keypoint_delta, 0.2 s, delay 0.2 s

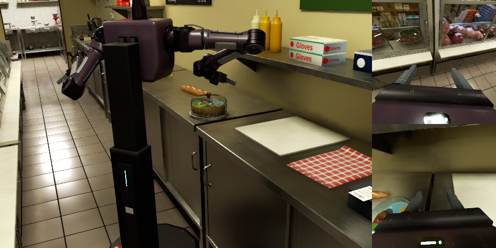R 212 456 1973, 76 47 44, 51 0 -86, 62. L -743 436 2133, -82 57 -5, -6 0 100, 89. Base. Camera 688, -2 33 94, 100 5 0

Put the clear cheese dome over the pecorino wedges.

R531490484506507492499507488 L500500500501500500501500500
